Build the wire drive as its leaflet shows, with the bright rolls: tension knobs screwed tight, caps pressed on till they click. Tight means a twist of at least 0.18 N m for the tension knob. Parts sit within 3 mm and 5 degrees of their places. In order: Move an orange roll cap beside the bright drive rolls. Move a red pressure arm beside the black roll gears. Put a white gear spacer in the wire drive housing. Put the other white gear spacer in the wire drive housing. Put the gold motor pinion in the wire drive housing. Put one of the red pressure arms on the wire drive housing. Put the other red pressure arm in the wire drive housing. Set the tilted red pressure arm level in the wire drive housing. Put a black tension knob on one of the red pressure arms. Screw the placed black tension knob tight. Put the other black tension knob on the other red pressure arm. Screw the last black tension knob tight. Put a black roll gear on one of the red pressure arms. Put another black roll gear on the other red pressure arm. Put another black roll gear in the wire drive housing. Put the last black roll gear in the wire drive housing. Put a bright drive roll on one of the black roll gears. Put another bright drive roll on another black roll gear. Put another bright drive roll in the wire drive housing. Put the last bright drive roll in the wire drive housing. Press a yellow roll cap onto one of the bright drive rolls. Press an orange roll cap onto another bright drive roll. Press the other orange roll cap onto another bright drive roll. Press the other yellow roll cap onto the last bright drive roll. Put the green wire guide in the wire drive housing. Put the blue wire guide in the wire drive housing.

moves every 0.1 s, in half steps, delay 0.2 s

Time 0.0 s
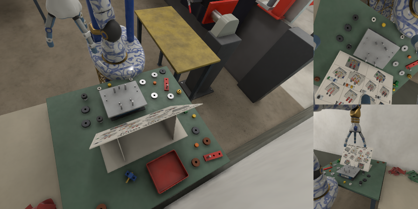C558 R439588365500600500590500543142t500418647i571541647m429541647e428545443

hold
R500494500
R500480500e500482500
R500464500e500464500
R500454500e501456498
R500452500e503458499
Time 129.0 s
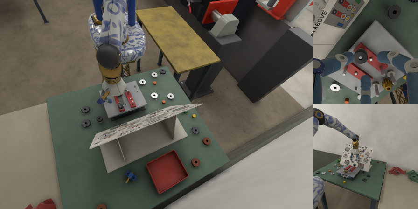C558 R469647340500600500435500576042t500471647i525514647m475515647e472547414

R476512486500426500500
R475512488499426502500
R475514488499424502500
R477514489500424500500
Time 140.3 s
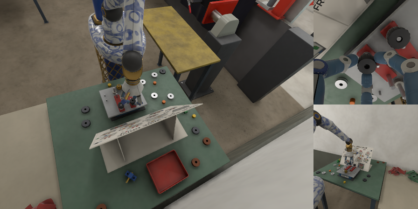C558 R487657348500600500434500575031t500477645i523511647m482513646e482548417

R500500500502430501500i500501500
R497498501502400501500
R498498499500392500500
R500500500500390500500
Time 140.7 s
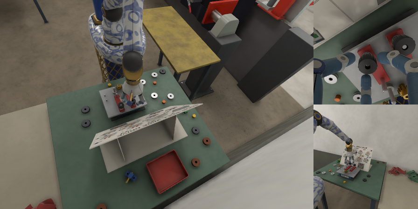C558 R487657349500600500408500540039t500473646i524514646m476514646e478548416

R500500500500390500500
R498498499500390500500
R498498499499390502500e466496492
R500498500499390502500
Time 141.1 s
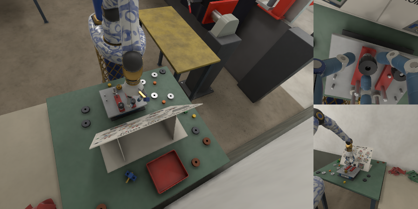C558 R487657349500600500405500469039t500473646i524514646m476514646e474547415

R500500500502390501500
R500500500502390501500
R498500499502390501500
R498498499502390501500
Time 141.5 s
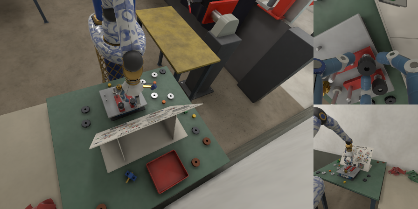C558 R487657349500600500458500409039t500473646i524514646m476514646e467546413

R500498500502390501500
R500500500501390503500
R500500500499390502500
R500500500502390501500
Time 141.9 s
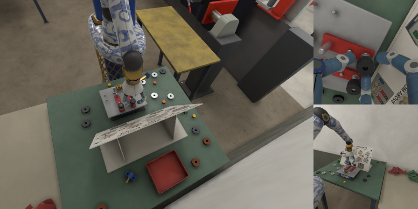C558 R487657349500600500539500408039t500473646i524514646m476514646e462546411

R500500500502392501500
R500500500502392501500
R500500500502390501500
R500500500501390503500e466510487
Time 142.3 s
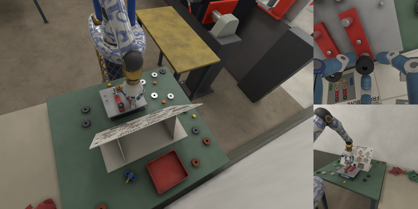C558 R487657349500600500597500476039t500473646i524514646m476514646e455548409

R500500500501390503500
R498498499502390501500
R500500500502390501500
R500500500502390501500
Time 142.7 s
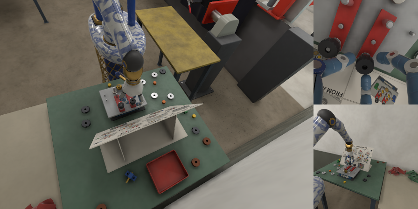C558 R487657349500600500584500555039t500473646i524514646m476514646e448550406

R500500500502390501500
R500500500502414501500
R500500500500458500500
hold
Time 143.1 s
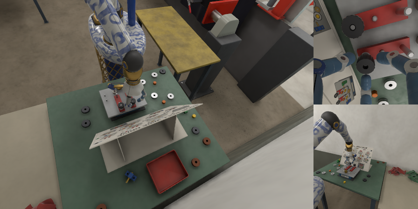C558 R487657349500600500528500596039t500473646i524514646m476514646e443552404

hold
Rt500504500i496498500m504497500
Rt500509500i492495500m508495500
Rt500503500i496498499m504497499
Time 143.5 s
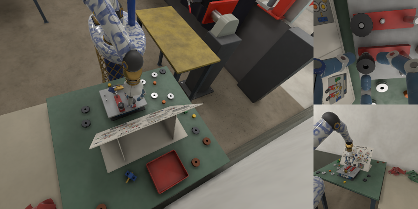C558 R487657349500600500518500598037t500474646i523513646m477514646e442553404

Ri499500500m501499500
Rm503498500
Rt500504499i495497499m504498499
Rt500507498i492495497m507496497
hold
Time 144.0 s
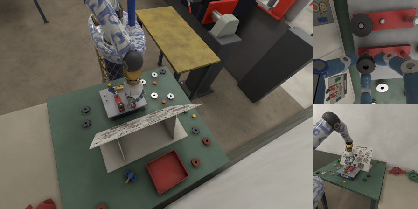C558 R487657349500600500518500598029t500477646i520512646m481511646e442553404

R500500500500524500500t500507497i492495496m508496496
R500500500498568499500t500508497i490494495m509495495
R500498500498600499500t500509497i489494495m510494495
R499498502498610499500t500510496i487494494m510492494
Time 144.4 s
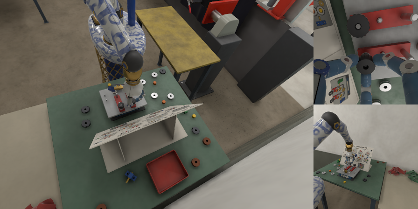C558 R487657348500600500540500591025t500479646i519510646m484510645e444552404

R499498502498610499500t500511495i485493493m512492493
R501498503499610497500t500512495i484493493m513491493
R501498503499610497500
R501496503499610497500i486493493
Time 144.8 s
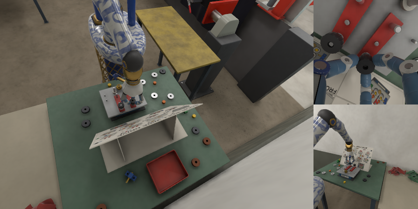C558 R487657348500600500591500542024t500479646i517510646m483510645e449549407

R501498503498610499500m515492492
R501498503498612499500
R502496501499610497500
R502496501499610497500
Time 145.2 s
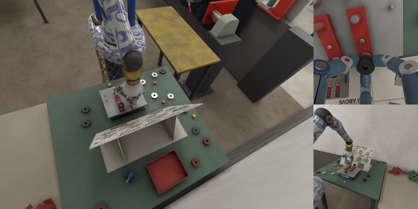C558 R487657348500600500592500462024t500480646i517510646m483510646e455548409

R502498504499610497500
R502498504499610497500
R503496502501610498500
R503496502500610500500
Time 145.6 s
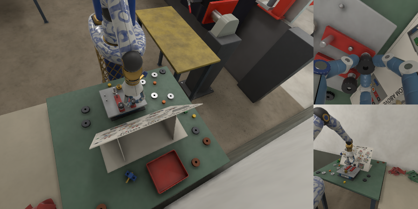C558 R486657348500600500534500406024t500480646i517511646m483510646e461547411

R503498502498610499500
R503496502498610499500
R503496502499610497500
R503498502499610497500
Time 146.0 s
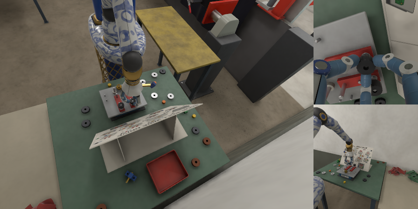C558 R486657348500600500454500411024t500480646i517511646m483511646e467546413

R503496502500610500500e521500508
R503498502500610500500i485491492m514489492
R503498502500610500500
R503496502498610499500
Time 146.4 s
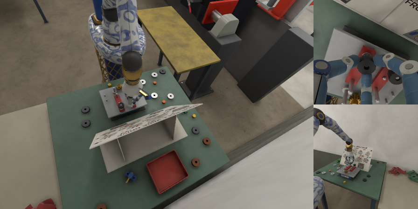C558 R486657348500600500404500474024t500481646i518511646m484511646e472547414

R503498502498610499500
R502498504501610498500
R503498502501586498500t500505498i491496497m507495497
R503498502500542500500t500501500i499501500m499500500
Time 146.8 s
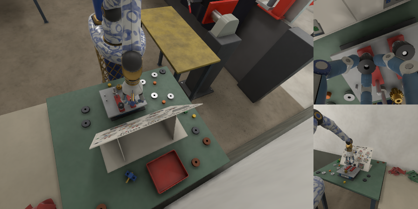C558 R487657348500600500415500553024t500481646i518511646m484511646e478548416

Rt500499500i500501500m499501500
R501498503i500501500m498501500
Rt500498499i500501499m497501500
Rt500497500i501501499m497501500
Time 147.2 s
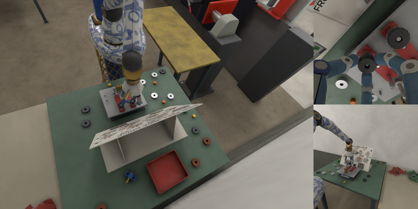C558 R487657348500600500434500575028t500479646i521512647m483512646e481548417

Rt500494500i503502499m495502500
Ri503502499m495502500
Ri502501500
R497500501
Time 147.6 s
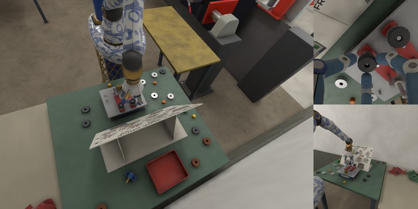C558 R487657349500600500434500575035t500474646i523513646m479513646e481548417

Rm499500501
hold
hold
R500500500500454500500
R500500500500408500500
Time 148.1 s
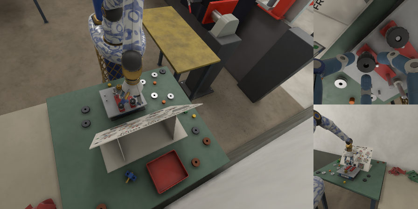C558 R487657349500600500434500575040t500472646i524514646m476514647e481548417

R500498500499392502500
R500498500499390502500
R500498500502390501500
R498500499502390501500
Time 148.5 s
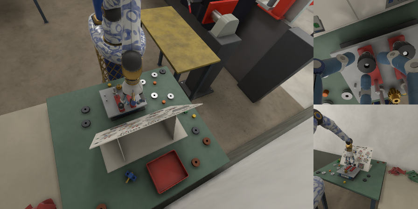C558 R486657349500600500405500531040t500472646i524514646m476514647e477547416

R501500498500390500500
R500500500500390500500
R500500500501390503500
R500500500501390503500
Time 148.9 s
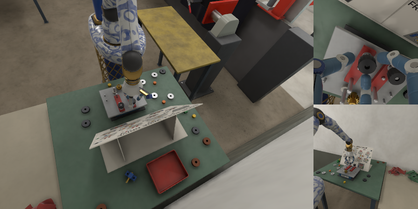C558 R487657349500600500419500442040t500472646i524514646m476514647e470546414

R500500500502390501500
R498498499502390501500
R498500499502390501500e465502489
R500500500502390501500
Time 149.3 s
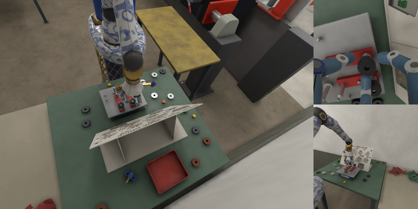C558 R487657349500600500478500402040t500472646i524514646m476514647e466546413

R500500500502390501500
R500500500502390501500
R500500500502390501500
R500500500500390500500
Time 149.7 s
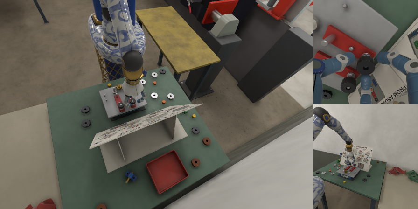C558 R487657349500600500557500418040t500472646i524514646m476514647e459547410

R500500500500390500500
R500500500501390503500
R500500500501392503500
R500500500502390501500
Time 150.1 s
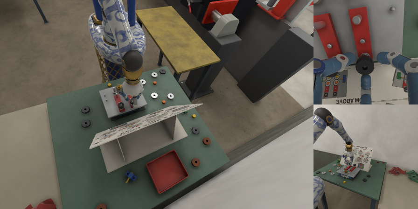C558 R487657349500600500599500486040t500472646i524514646m476514647e454548409

R498500499502390501500
R498502499501390503500e467514485
R500502500501390503500
R500500500502398501500
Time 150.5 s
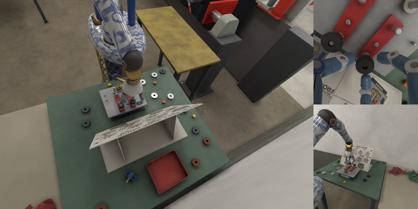C558 R487657349500600500577500563040t500472646i524514646m476514647e448550406

R500498500502436501500
hold
hold
Rt500502500i498499500m503498499
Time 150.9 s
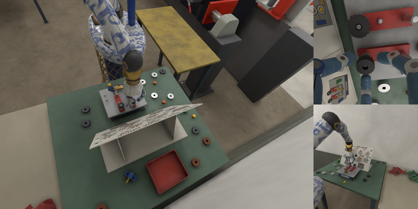C558 R486657349500600500520500598040t500472646i524514646m476514647e442553403

Rt500507500i493496500m505497499
Rt500509501i492495501m505497500
Rt500504500i496498500
Rt500499500i496498500m504498500
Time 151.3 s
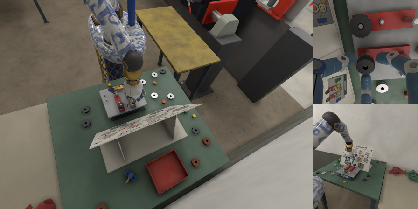C558 R487657349500600500519500598035t500475646i522513646m478513646e442553403

Rt500504499i496497498m503498499
Rt500510497i490493495m508495496
Rt500512495i487492493m510494494
R500500500500506500500
R501500503498544499500t500510496i489493495
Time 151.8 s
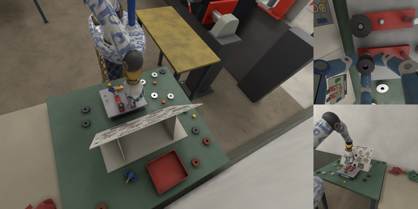C558 R487657349500600500519500598026t500479647i518510647m482511646e442553404

R501500503498586499500
R501498503499608497500t500510496i487493494m510493495
R502498501499612497500t500512495i486492493m511492495
R499498502499610497500t500514494i484492492m513491494
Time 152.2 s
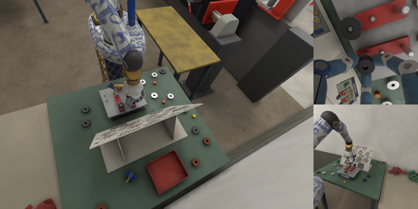C558 R487657349500600500549500587024t500479647i517509646m483511645e445551405

R499498502498610499500i484491492m514491493
R501498503498610499500
R502498501499610497500
R501498503499610497500
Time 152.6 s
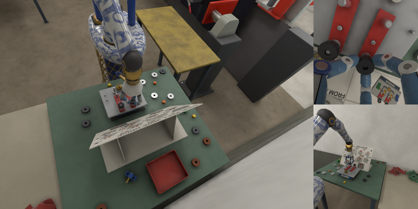C558 R486657349500600500598500522024t500480647i517510646m482510646e451548407

R501498503499610497500
R501498503499610497500
R501498503500610500500
R501498503500610500500
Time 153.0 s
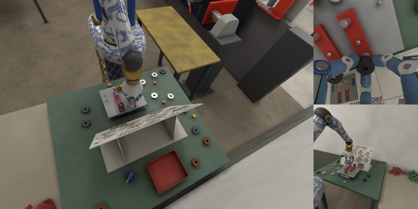C558 R487657349500600500583500444024t500480647i516510646m482510646e457547410

R501498503499610497500t500512494i486490492m513491492
R501498503499612497500
R501498503500612500500
R501498503500610500500t500511495i485490491m514489492
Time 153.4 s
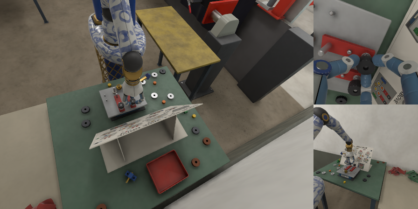C558 R486657348501600500504500400024t500481646i517510647m482511646e465546412

R501498503498608499500t500512495i484489491
R501498503498610499500
R501498503501610498500
R501498503501610498500e519502507
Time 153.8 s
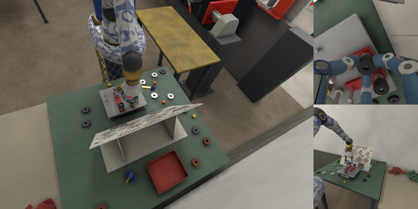C558 R486658348500600500437500422024t500481646i517511647m483511646e469546414

R502498504500610500500
R502498504500610500500
R502498504500610500500
R502498504500610500500i482491491m511489493
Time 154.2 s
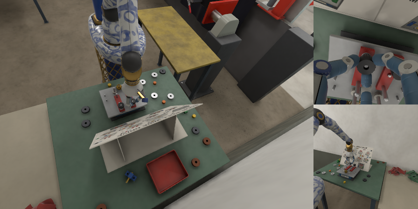C558 R486658348500600500400500494024t500481646i518510647m484511646e474547415

R502498504500604500500t500509496i486494494m508492495
R502498504500566500500t500503499i495498498m503497499
Rt500499500i500501500m500501500
Rt500499500i500501500m499501500
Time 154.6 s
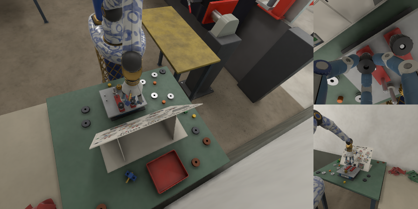C558 R486658348500600500427500568024t500480646i519510647m484511646e480548417

Rt500499500i500501500m498501500
Rt500498499i501501499m497501500
R499500502t500494499i503503499m494503500
Ri503504499m495502501
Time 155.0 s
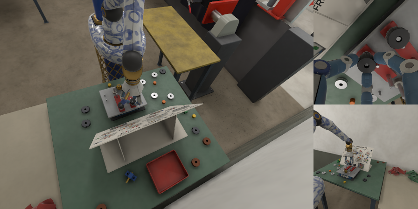C558 R487657349500600500434500575028t500478647i522511648m483512646e481548417

R500500500500476500500t500496500m496501500
R500500500500432500500i501501500m497500501
R498498499500400500500m498500500
R498498499500390500500
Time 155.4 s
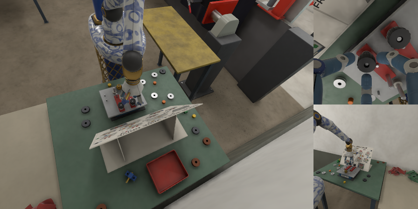C558 R487657349500600500424500565039t500472646i525514647m478514646e480548417

R498500499500390500500
R498500499499390502500
R500500500501390503500
R500500500502390501500
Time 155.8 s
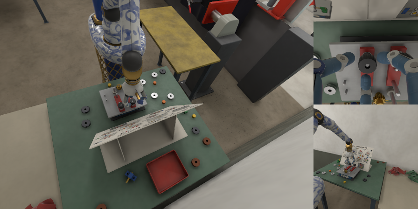C558 R487657349500600500400500500040t500472646i525514647m476514646e475547415

R500500500502390501500
R498498499500392500500
R500498500500390500500
R500500500502390501500e468500488
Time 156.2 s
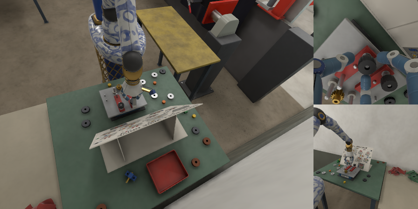C558 R487657349500600500433500426040t500472646i525514647m476514646e469546414

R500500500501390503500
R498500499501390503500
R500500500502390501500
R500500500502390501500
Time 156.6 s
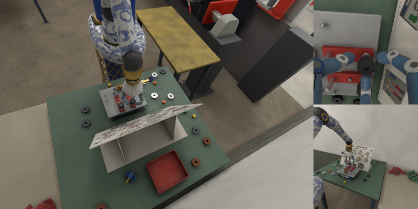C558 R487657349500600500508500400040t500472646i525514647m476514646e463546412

R500500500502390501500
R500500500502390501500
R500500500502390501500
R500500500501390503500
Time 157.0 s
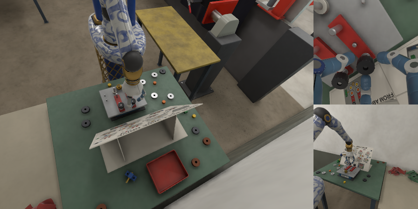C558 R487657349500600500585500447040t500472646i525514647m476514646e456547409

R500500500501390503500
R500500500502392501500e464512486
R498500499502392501500
R498502499502390501500
